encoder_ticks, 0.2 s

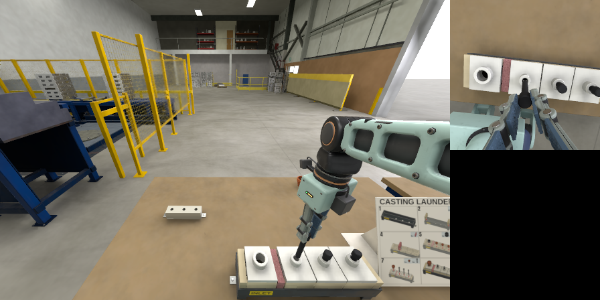R joints -8 -23 -21 126 -8 75 -31, 267 -87 272, 1 0 -100, 37 -93 0, 20. Torso joints 338. Base. Camera 11 135 653, 89 0 -46, 0 -100 0
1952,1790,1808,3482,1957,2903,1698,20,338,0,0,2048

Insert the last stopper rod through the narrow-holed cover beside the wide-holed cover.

1951,1793,1807,3487,1957,2895,1697,12,338,0,0,2048
